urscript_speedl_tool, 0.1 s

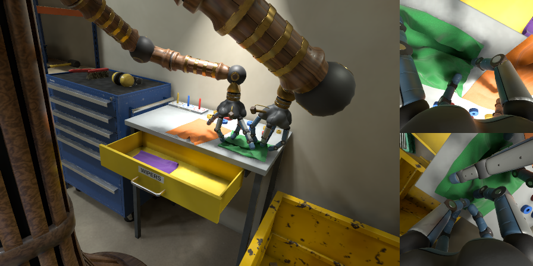R 307 432 905, -17 98 11, 53 0 85, 0, tips 0 -1 177, 35 0 179, 0 18 175, -35 0 179. L 167 455 987, 1 100 -1, -81 0 -58, 41, tips 0 30 179, 146 0 157, 0 -30 179, -146 0 157. Base. Camera 1342, 3 41 91, 100 -8 0

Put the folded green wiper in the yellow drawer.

speedl(in_tool([0.000, 0.000, 0.000, 0.00, 0.00, 0.00]), a=5) # right
rq_move(255) # right
set_thumb([0.000, 0.000, 0.000]) # right
set_index([0.000, 0.000, 0.000]) # right
set_middle([0.000, 0.000, 0.000]) # right
set_ring([0.000, 0.000, 0.000]) # right
speedl(in_tool([0.000, 0.000, 0.000, 0.00, 0.00, 0.00]), a=5) # left
rq_move(202) # left
set_thumb([0.000, 0.000, 0.000]) # left
set_index([0.000, 0.000, 0.000]) # left
set_middle([0.000, 0.000, 0.000]) # left
set_ring([0.000, 0.000, 0.000]) # left
set_base([0.000, 0.000, 0.00])
